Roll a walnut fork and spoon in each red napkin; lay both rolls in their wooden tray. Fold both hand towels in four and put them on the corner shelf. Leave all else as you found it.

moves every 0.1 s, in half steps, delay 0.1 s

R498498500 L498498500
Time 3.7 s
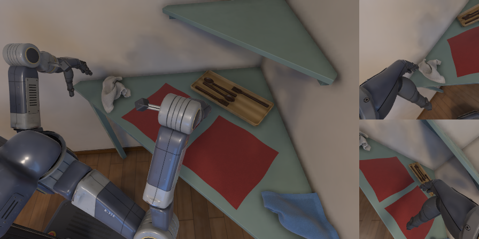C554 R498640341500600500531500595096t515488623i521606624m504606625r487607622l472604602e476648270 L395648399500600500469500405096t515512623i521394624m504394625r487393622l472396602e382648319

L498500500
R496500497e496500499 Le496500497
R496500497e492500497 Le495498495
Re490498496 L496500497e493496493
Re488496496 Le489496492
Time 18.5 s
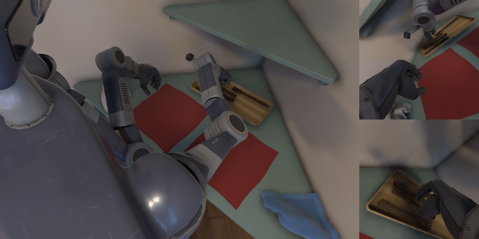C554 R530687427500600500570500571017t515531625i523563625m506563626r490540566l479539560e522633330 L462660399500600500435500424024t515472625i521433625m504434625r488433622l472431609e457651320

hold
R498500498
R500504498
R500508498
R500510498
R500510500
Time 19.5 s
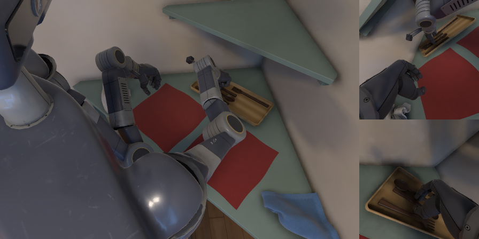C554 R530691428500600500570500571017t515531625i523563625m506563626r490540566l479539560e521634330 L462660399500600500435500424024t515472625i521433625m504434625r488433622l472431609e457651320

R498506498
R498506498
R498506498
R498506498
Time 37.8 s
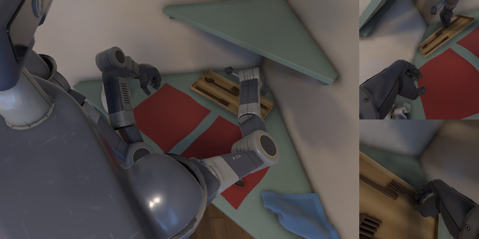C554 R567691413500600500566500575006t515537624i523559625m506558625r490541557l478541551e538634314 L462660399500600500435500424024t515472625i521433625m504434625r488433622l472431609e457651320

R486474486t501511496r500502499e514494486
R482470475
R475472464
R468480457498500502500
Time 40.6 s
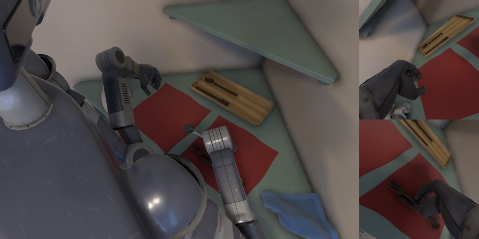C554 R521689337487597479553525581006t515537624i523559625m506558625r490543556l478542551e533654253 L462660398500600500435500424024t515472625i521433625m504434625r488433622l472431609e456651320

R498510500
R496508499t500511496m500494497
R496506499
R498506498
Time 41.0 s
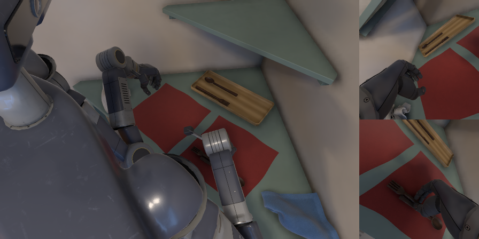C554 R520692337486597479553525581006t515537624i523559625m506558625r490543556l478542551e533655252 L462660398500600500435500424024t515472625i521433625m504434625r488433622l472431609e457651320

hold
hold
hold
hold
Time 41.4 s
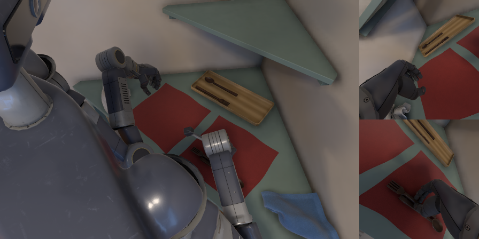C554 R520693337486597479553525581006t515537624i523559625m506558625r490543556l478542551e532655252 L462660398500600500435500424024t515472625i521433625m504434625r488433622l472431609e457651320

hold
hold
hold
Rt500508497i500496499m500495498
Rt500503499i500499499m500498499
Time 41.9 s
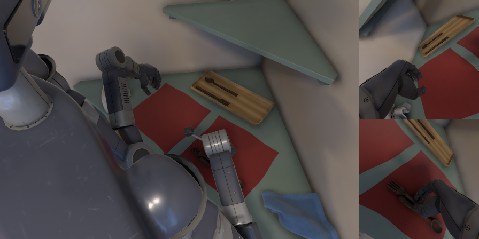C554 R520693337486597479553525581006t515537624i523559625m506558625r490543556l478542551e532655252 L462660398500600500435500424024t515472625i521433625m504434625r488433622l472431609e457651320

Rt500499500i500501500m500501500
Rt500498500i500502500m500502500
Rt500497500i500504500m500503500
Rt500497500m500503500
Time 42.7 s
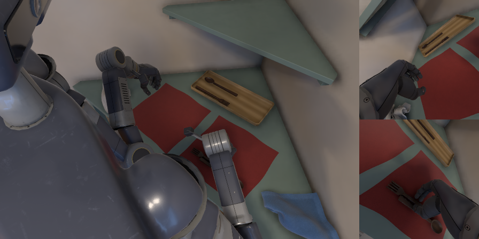C554 R520693337486597479553525581016t515532624i523563624m506563625r490542557l478541552e532655252 L462660398500600500435500424024t515472625i521433625m504434625r488433622l472431609e457651320

R498498500m500501501r500497504
R498490502r500499505l500500503
R498480502l500500502
R500476502
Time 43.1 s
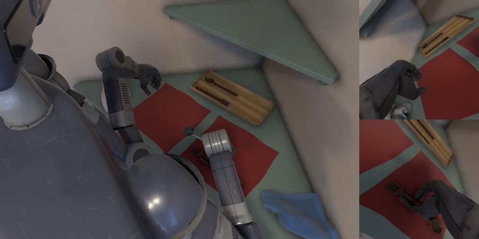C554 R520692337486597479553525581019t515530625i524564625m506564625r490540563l478539558e532655252 L462660398500600500435500424024t515472625i521433625m504434625r488433622l472431609e457651320

R502476502502500498500t500496500i500504500m500503500
R506476501505502497500t500492500i500508500m500507500r500500501l501500501
R511476496509506493500
R520474491509508491500
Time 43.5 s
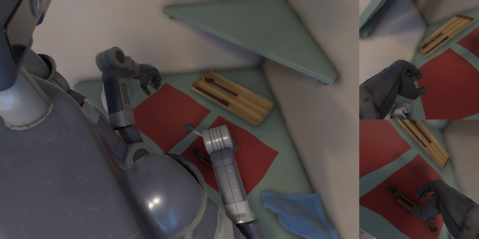C554 R521687338487597481554523581026t515527625i524567625m506567626r490540565l478539559e534654253 L462660398500600500435500424024t515472625i521433625m504434625r488433622l472431609e457651320

R526474488509508491500
R535476483511508492500
R544476479511508492500
R550476476509508491500
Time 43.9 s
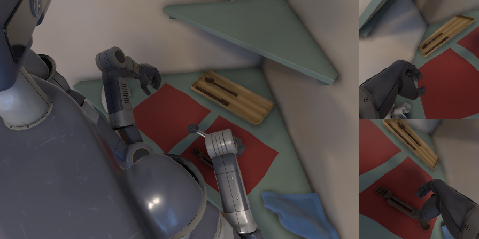C554 R526682336492599488559514580034t514522625i524572625m506571626r490540566l479540559e532653247 L462660398500600500435500424024t515472625i521433625m504434625r488433622l472431609e457651320

R557474472509506491500
R563474469511506492500e486476445
R563478469509508493500
R538486480
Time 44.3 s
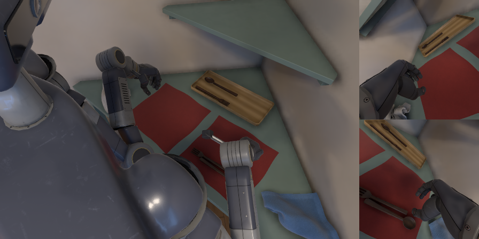C554 R541676330498600498564503577035t514522625i524572625m506571626r490540566l479540559e529649236 L462660398500600500435500424024t515472625i521433625m504434625r488433622l472431609e457651320

R511494494502502498500
hold
hold
hold
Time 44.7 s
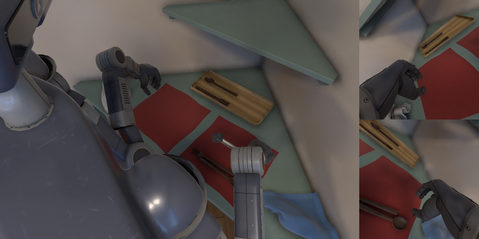C554 R546675327500600500566500575035t514522625i524572625m506571626r490540566l479540559e528648232 L462660398500600500435500424024t515472625i521433625m504434625r488433622l472431609e457651320

hold
hold
R496498501
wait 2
R498500500
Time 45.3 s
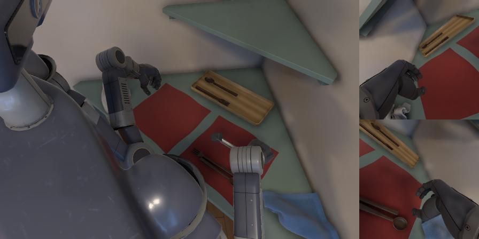C554 R546675328500600500566500575035t514522625i524572625m506571626r490540566l479540559e528648233 L462660398500600500435500424024t515472625i521433625m504434625r488433622l472431609e457651320

hold
Lt500501500i500498501
Lt500510502i501489503m500493502r500505497l500501500
Lt500523502i502477502m500480503r501518485l503513495
Lt500532499i502467498m501472502r502528463l507527479
Lt500531497m502469499r502521454l507529461
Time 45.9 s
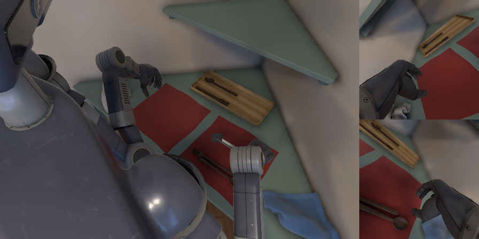C554 R546675328500600500566500575035t514522625i524572625m506571626r490540566l479540559e528648233 L462660398500600500435500424053t515487627i522417628m504422628r488445613l474439607e457651320

Li501484497m502477497r501508461l504516460
Li501493499r500499481l501504471
Lr500499493
Li500499500
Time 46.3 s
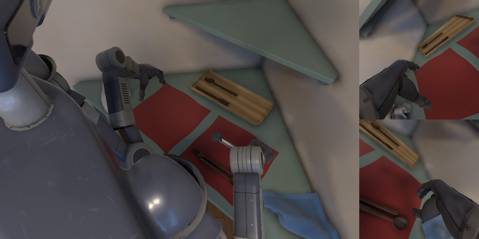C554 R546675328500600500566500575035t514522625i524572625m506571626r490540566l479540559e528648233 L462660398500600500435500424096t515512623i524395624m506394625r490460568l479462563e457651320

L511504506t500489501i500511501m500509500r500500498l500499498
L538512516t500483501i500512500m500513500
L557520523t500484501i500512500m500513500
L563522526t500487500i500510499m500512500
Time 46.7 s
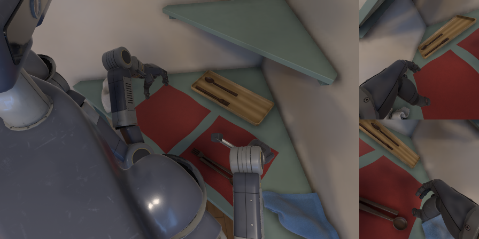C554 R546675328500600500566500575035t514522625i524572625m506571626r490540566l479540559e528648233 L468662401500600500435500424080t515499624i524407626m506403625r490460566l479461560e457651320

L563520526t500485500i500512500m500512500e510490502
L563518526t500485500i500513500m500512500e512488504
L563518524t500487500i500513500m500512500e511490508
L561520526t500490500i500512500m500512500e512492512
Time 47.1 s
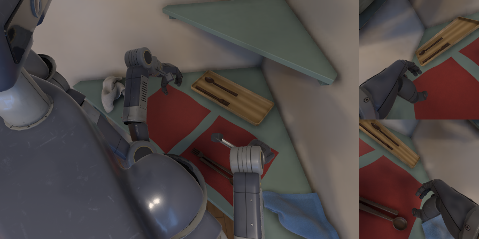C554 R546675328500600500566500575035t514522625i524572625m506571626r490540566l479540559e528648233 L480666406500600499435499424053t515485624i524418625m506416625r490460566l479461560e459649321

L561520526t500492500i500512500m500512500e514490514
L561520526502502498500t500492500i500510500m500512500e516490517
L561520526t500498500i500505500m500505500e515490519
L561520526t500497500i500503500m500505500e515488521
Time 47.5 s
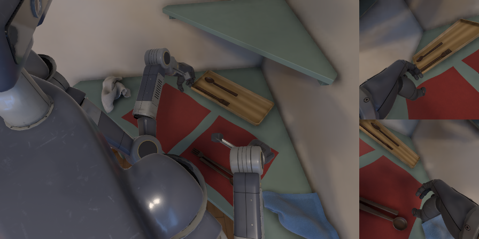C554 R546675328500600500566500575035t514522625i524572625m506571626r490540566l479540559e528648233 L496671412500600500434500425025t515473624i524434625m506432625r490460566l479461560e462647324

L561520524m500501500
L561520524t501491498i499505499m500504499r500500498l500500498
L561518526t500498500i500501500m500501500r501500500l501500500
L561520526t501493498i500503499m500504499r500500499l500500499
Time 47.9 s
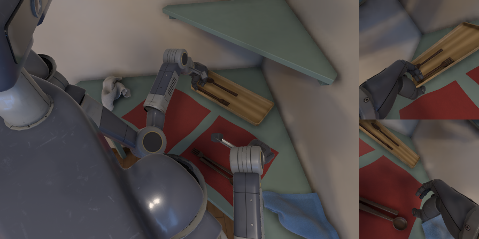C554 R546675328500600500566500575035t514522625i524572625m506571626r490540566l479540559e528648233 L510676418500600500434500425017t515468624i523438625m506436625r490460565l478461559e465644329

L548514520t499503501i501498501m500500501r500500501l500500501
L519506509
Lr500500501
Li500499500m500499500
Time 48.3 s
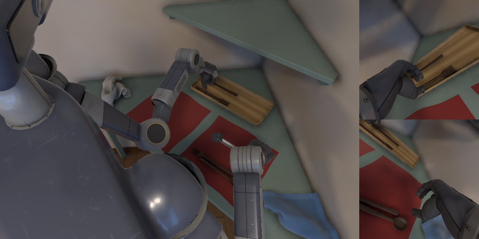C554 R546675328500600500566500575035t514522625i524572625m506571626r490540566l479540559e528648233 L519678421500600500434500425017t515468624i524437625m506436625r490460565l478461559e468642334

Lt500501500
L498500500
hold
Le490516513
Le476534525
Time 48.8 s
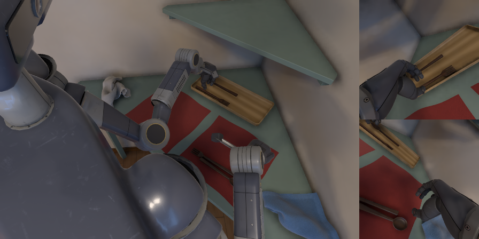C554 R546675328500600500566500575035t514522625i524572625m506571626r490540566l479540559e528648233 L519678421500600500434500425020t515471624i524436625m506436625r490460566l478461560e468642334

Le469542532
Le468538534
Le468536535
L498498500e470532536
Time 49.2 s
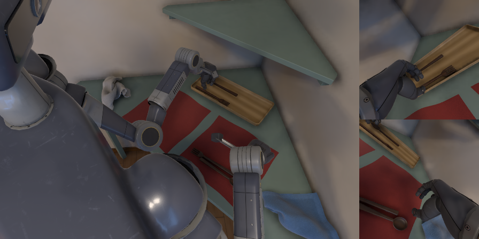C554 R546675328500600500566500575035t514522625i524572625m506571626r490540566l479540559e528648233 L519678421500600500434500424020t515471624i524436625m506436625r490460566l478461560e461650340

Le470526536
Le470522538
Le470520538
Le472518538
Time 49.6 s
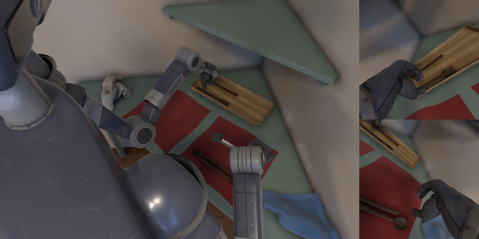C554 R546675328500600500566500575035t514522625i524572625m506571626r490540566l479540559e528648233 L519678421500600500434500424020t515471624i524436625m506436625r490460566l478461560e454657347

Le472514538
Le474512538
Le482506527
hold
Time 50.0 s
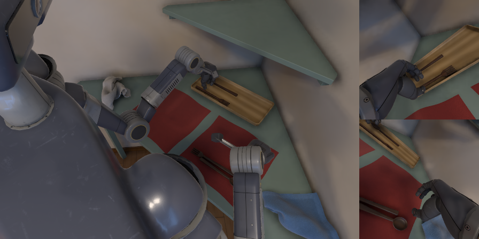C554 R546675328500600500566500575035t514522625i524572625m506571626r490540566l479540559e528648233 L519678421500600500434500424020t515471624i524436625m506436625r490460566l478461560e448660355

hold
hold
hold
L504498499500502500500
L519496495500504498500e504494513
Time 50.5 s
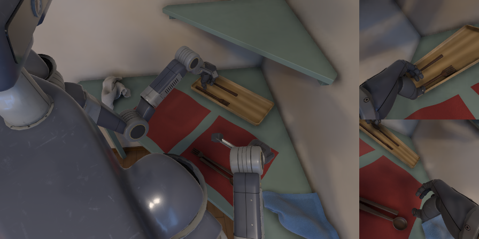C554 R546675328500600500566500575035t514522625i524572625m506571626r490540566l479540559e528648232 L519678421500600500434500425020t515471624i524436625m506436625r490460566l478461560e447660357

L537492494499506496500e504490523
L548492493499508494500e507486531
L556494493499508494500e506482537
L557498497501506494500e505478543
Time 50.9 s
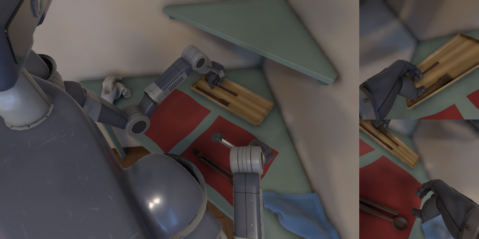C554 R546675328500600500566500575035t514522625i524572625m506571626r490540566l479540559e528648233 L528677420503600500431502428020t515471624i524436625m506436625r490460566l478461560e448658361

L552502502501506496500e505474547
L541510510e502472551
L527518520498500500500e498470552
L513524530500496502500e496470552
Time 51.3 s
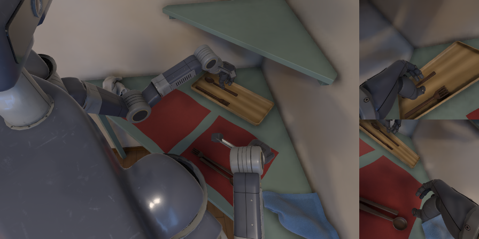C554 R546675328500600500566500575035t514522625i524572625m506571626r490540566l479540559e528648232 L539679421504600500428503430020t515471624i524436625m506436625r490460566l478461560e449653371

L500526538499494504500e495472548
L490524541499492504500e493474541
L486520540501490504500e491476533
L485514532502492502500e494482523
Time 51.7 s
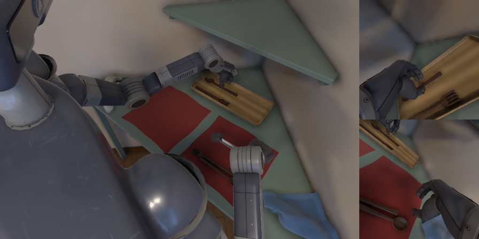C554 R546675328500600500566500575035t514522625i524572625m506571626r490540566l479540559e528648232 L539685430501600499432500427020t515471624i524436625m506436625r490460566l478461560e448647382

L489506519e496490514
L493502507
hold
hold
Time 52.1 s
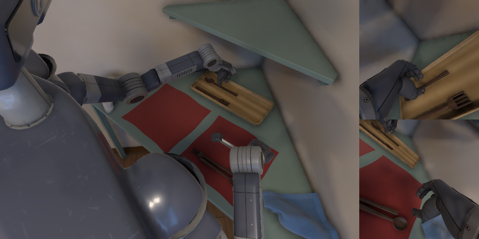C554 R546675328500600500566500575035t514522625i524572625m506571626r490540566l479540559e527648232 L537687433500600500434500425020t515471624i524436625m506436625r490460566l478461560e447644385

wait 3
L496498497
hold
hold
L498498500
hold
hold
L498504500
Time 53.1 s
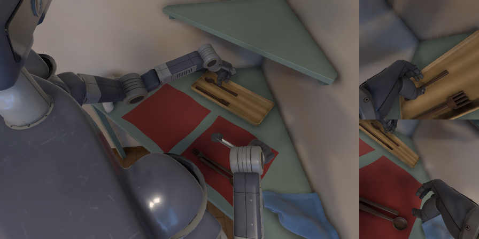C554 R546675328500600500566500575035t514522625i524572625m506571626r490540566l479540559e527648232 L537686433500600500434500425020t515471624i524436625m506436625r490460566l478461560e447645385

L498512500
L496516497500498500500
L498514498
L498510500
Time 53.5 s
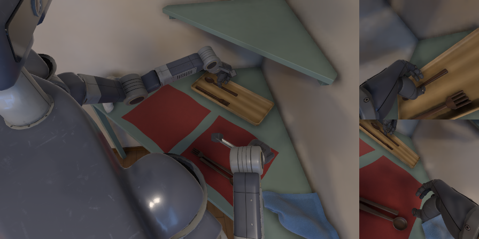C554 R546675328500600500566500575035t514522625i524572625m506571626r490540566l479540559e527648232 L537689433500600500434500425020t515471624i524436625m506436625r490460566l478461560e447645385

L498508500
L496508499
L498506500
L498504500
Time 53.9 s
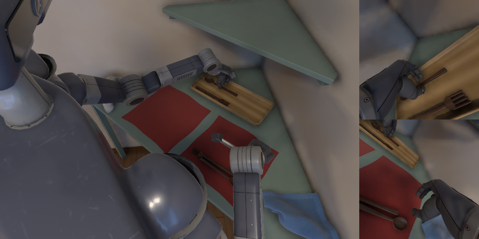C554 R546675328500600500566500575035t514522625i524572625m506571626r490540566l479540559e527648232 L537692433500600500434500424020t515471624i524436625m506436625r490460566l478461560e447645384

L498502500
L498502500
L498502500
hold
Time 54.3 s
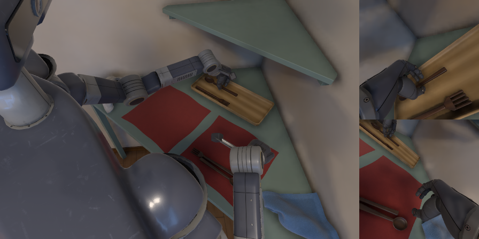C554 R546675328500600500566500575035t514522625i524572625m506571626r490540566l479540559e527648232 L537693433500600500434500424020t515471624i524436625m506436625r490460566l478461560e447645384

hold
Lt500497500i500504500m500504500
Lt500495500i500505500m500505500
Li500506500m500505500
Lt500495500i500506500m500505500
Lt500496500i500506500m500505500
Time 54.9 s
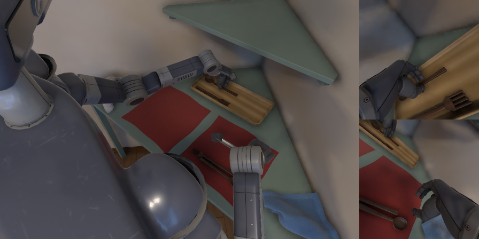C554 R546675328500600500566500575035t514522625i524572625m506571626r490540566l479540559e527648232 L538693433500600500434500424013t515467624i524439626m506439625r490460566l478461560e447645384

Lt500498500m500505500
Li499503499m500501499
L496500499t501493497i499504498m500502498r500500499l501500499
Lt501487496i498506498m500504498r500500497l501500497
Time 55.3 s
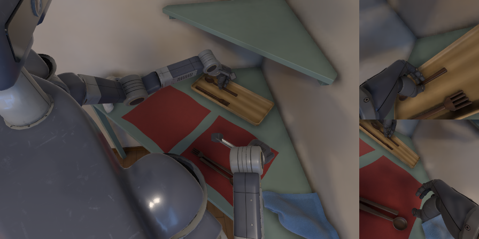C554 R546675328500600500566500575035t514522625i524572625m506571626r490540566l479540559e527648232 L538693433500600500434500424008t515466625i524444626m506444626r490460566l478461560e447645384

Lt502483494i498508497m500506497
Lt502485495r500500497
Lm499506497r500500497l501500498
Ll501499498
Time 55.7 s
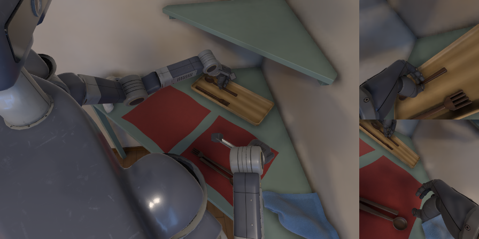C554 R546675328500600500566500575035t514522625i524572625m506571626r490540566l479540559e527648232 L537693433500600500434500424005t515464624i524444626m507444625r490460563l479461557e447646384

Lr500500497l501500498
Lr500500497l500500498
hold
Lr500499497l500500498
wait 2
